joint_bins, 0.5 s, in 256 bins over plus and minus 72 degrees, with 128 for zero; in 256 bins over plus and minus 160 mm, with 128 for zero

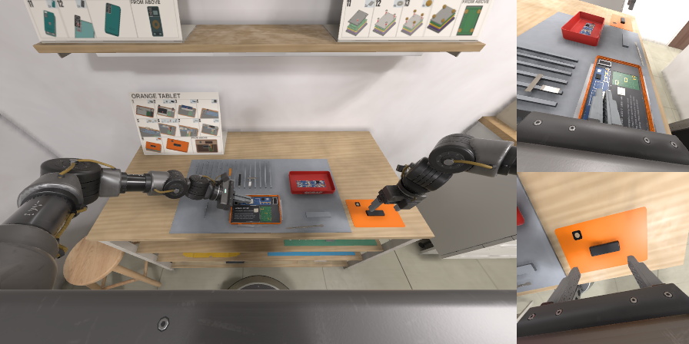R joints 98 66 -124 109 -64 -5 -50, 415 -472 80, 0 0 -100, 1 -100 0, 86. L joints 66 35 -113 94 -5 14 -126, 474 44 34, 2 -87 -50, -100 -2 -1, 4. Torso joints 780. Base. Head 0 52. Camera 126 -1 668, 61 0 -79, 0 -100 0

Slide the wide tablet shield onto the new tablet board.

128 128 128 128 128 128 128 198 131 125 127 125 121 129 134 14 128 128 128 128 128 128
